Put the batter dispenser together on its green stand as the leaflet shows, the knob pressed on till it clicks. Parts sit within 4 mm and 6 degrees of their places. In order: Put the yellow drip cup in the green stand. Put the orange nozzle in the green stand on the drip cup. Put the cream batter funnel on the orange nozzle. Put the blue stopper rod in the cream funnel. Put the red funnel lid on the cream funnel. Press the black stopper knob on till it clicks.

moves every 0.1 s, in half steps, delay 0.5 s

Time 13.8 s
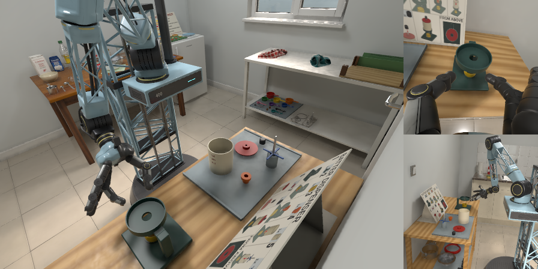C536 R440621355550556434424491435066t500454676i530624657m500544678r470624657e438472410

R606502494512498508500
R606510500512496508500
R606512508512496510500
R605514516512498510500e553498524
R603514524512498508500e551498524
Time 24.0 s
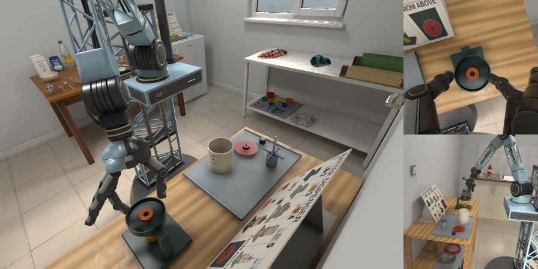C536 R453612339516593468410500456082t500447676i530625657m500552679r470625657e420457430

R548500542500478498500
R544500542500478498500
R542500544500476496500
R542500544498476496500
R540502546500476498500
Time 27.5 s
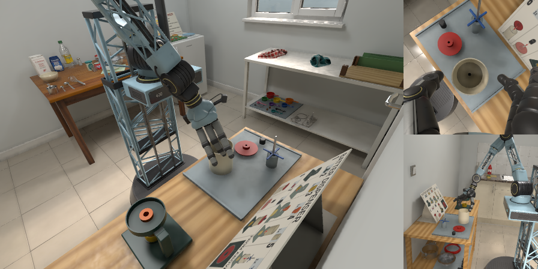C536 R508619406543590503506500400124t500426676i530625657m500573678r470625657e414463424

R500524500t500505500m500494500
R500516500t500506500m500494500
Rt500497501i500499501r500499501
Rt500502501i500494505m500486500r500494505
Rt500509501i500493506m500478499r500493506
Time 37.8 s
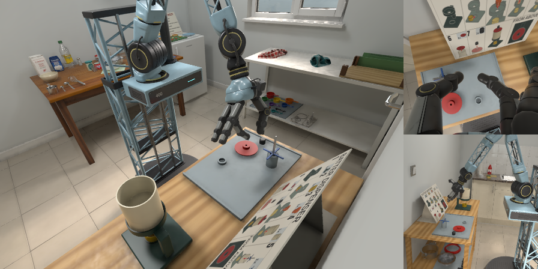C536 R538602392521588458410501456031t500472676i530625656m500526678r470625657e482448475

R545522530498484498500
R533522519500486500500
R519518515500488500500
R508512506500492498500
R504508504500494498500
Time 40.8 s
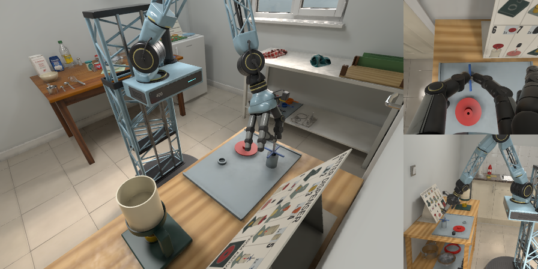C536 R560615405531587461422500437003t500487675i530618662m500513677r470617663e503457483

R438466459i500497502r500492505
R438468459i500496502r500492504
R443472464e443486486
R447474466i500497501r500496502
R447474468i500497501r500496502
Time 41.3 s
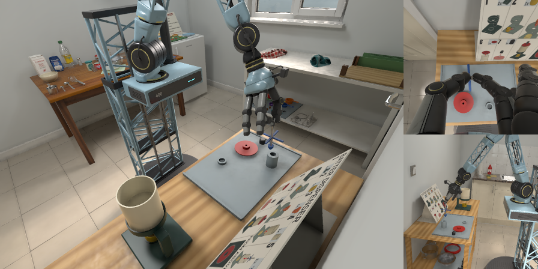C536 R552597400531587461422500437003t500488676i530606671m500513678r470605671e478446477

R445474464i500496502r500497501
R445474464i500495502e458492500
R443474464i500495502
R443472464
R434470457e466492509
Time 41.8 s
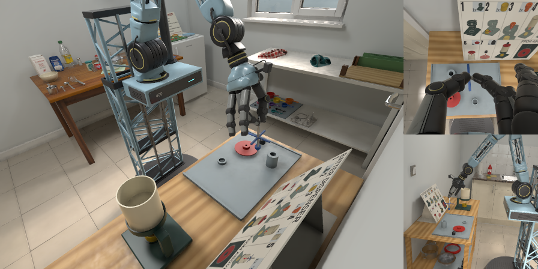C536 R536589390531587462423500437003t500488676i530602673m500513678r470597676e462442473

R426466451e469492515
R420462449e471494517
R412462444
R410460442
R408460440
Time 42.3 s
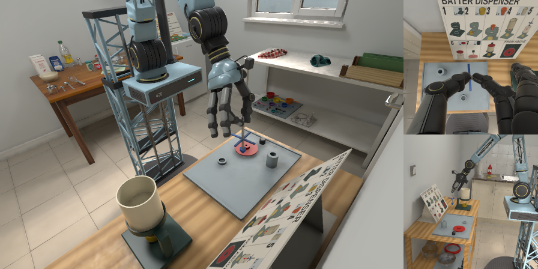C536 R521582381531587462422500437002t500488676i530596676m500513678r470594676e451440473

R410462442500502502500
R410462442
R410464442
R410464442
R408466442
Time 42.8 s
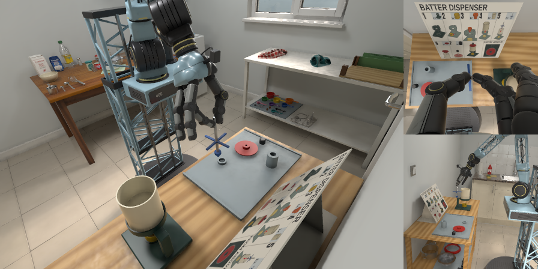C536 R498572366532587462423501437002t500488676i530595676m500513678r470594676e444439477

R408466442
R408470440
R408476440
R420498449
R440536462
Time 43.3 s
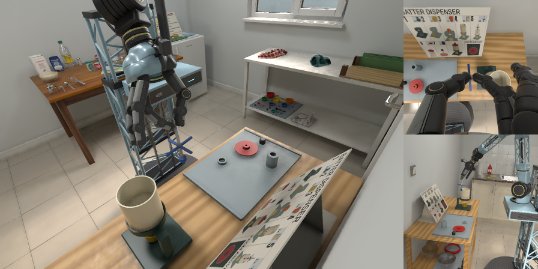C536 R474562351531587462422501437002t500488676i530595676m500513678r470594676e440439474

R465566477
R486580489
R498576500
R500564504
R500542502
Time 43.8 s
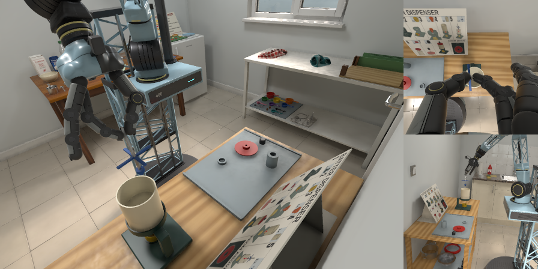C536 R452560338531587462422501437002t500488676i530595676m500513678r470594676e438441463

R500520502
R500504500
hold
hold
R504506502496504504500
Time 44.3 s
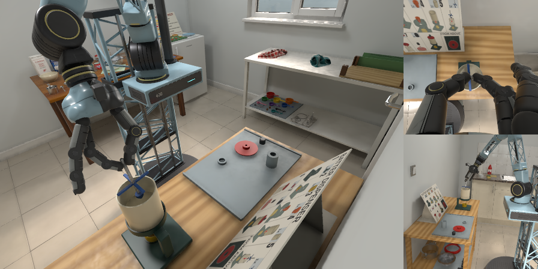C536 R450577336531587462422501437002t500488676i530595676m500513678r470594676e437445454

R506510504494508508500
R508512504492508508500
R506512502494506508500
R502518502
R502522502498502502500
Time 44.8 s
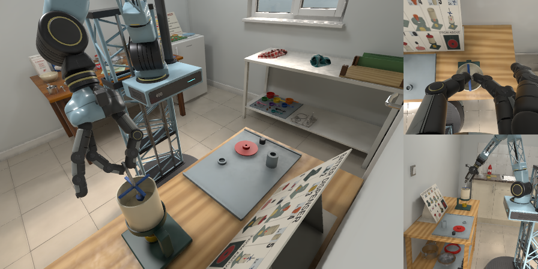C536 R450579336530587461421499438002t500488676i530595676m500513678r470594676e437445452

R500528500
R500532500
R498538500
R500538500
R498530500
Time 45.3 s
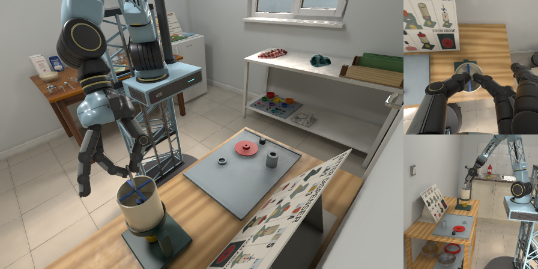C536 R451583337523587456419492442002t500488676i530595676m500513678r470594676e438445452

R502520500
R500512500
hold
R500500502
hold
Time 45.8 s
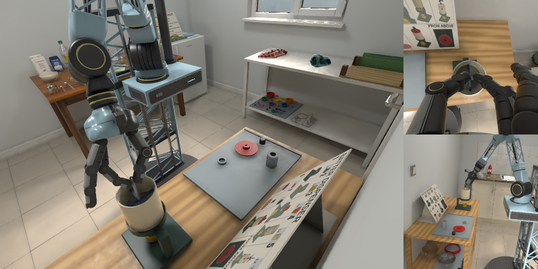C536 R451592337523586455419492442002t500488676i530595676m500513678r470594676e436448446

hold
hold
Rt500504498m500492497
R500498500t500501500m500499500
Rt500499500m500501500
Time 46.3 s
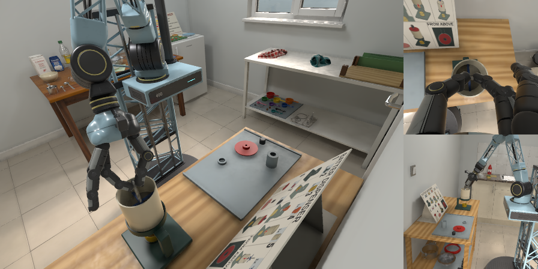C536 R451594337523586455419492442002t500488676i530595676m500513678r470594676e435448445

Rt500499500
Rm500500499
Rt500499500m500501500
Rt500494500i500502499m500505500r500502499
Rt500489500i500515492m500509500r500515492
Rt500491500i500517491m500506500r500520489
Ri500516490m500502500r500517490
Rt500499500i500515489r500514490
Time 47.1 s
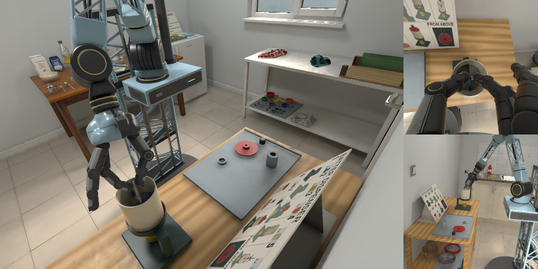C536 R451594337523586455419492442006t500486676i530595676m500515678r470594676e436448445

R500482500t500497500i500513490m500502500r500512491
R500456500t500493500m500506500
R515444513502500500500t500490500i500505496m500510500r500506496
R539452530506502500500t500491500
R562474549506502502500
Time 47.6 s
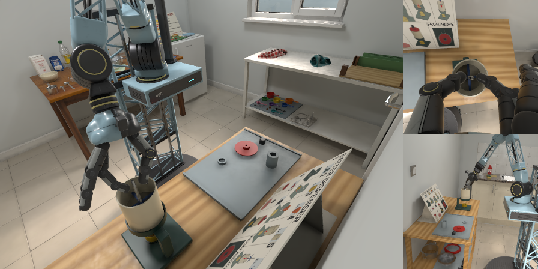C536 R451594337523586455419492442022t500476676i530612666m500522678r470613666e436448445

R580498561504500502500
R585512568504500500500r500501499
R587518568504502500500
R583518567504500500500
R575518565504500500500
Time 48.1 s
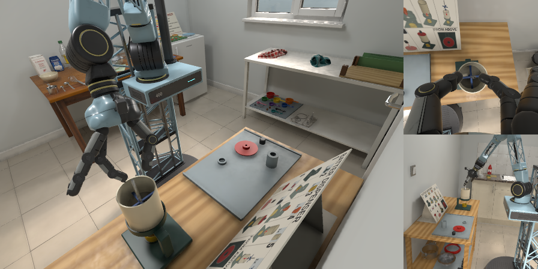C536 R456583341523587457418493443040t500468676i530624657m500531678r470624658e442444457

R568516559504500500500
R562514555504500500500
R556512554504500500500
R554512552504500500500
R550512552
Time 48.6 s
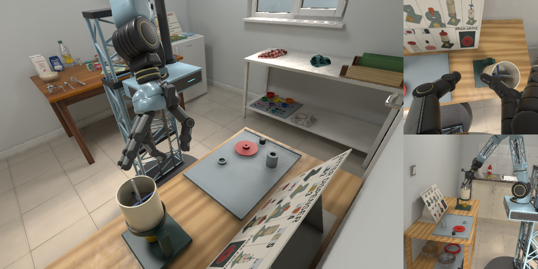C536 R479587359522589459418494443043t500466676i530624657m500532678r470623658e448441465

R548512550504500502500
R548512554e515498517
R557514564504502500500e513498519
R561516573504502500500e517500523
R563516577504500500500e521500525
